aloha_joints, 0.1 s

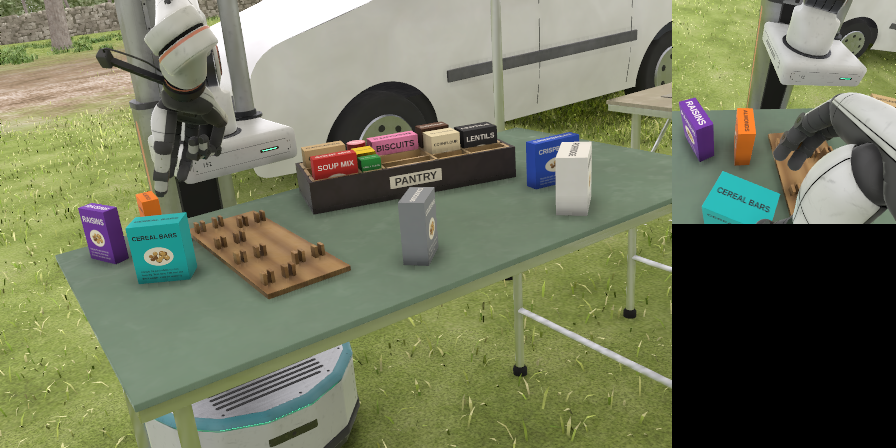R joints 19 45 67 -59 138 149, 530 -232 187, -18 -28 -94, -84 55 0, 71, tips 21 20 177, 34 112 178, 9 112 178, -14 57 94, -30 55 85. Torso joints 516. Base. Camera 1699 -524 491, -83 43 -34, 50 86 -12
[0.327, 0.787, 1.175, -1.035, 2.414, 2.594, 0.52, 0.021, 0.020, 0.177, 0.034, 0.112, 0.178, 0.009, 0.112, 0.178, -0.014, 0.057, 0.094, -0.030, 0.055, 0.085, 0.516, 0.000, 0.000, 0.000]

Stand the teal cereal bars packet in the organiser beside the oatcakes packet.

[0.389, 0.736, 1.215, -0.908, 2.349, 2.523, 0.52, 0.021, 0.020, 0.177, 0.034, 0.112, 0.178, 0.009, 0.113, 0.178, -0.014, 0.057, 0.094, -0.030, 0.055, 0.085, 0.516, 0.000, 0.000, 0.000]
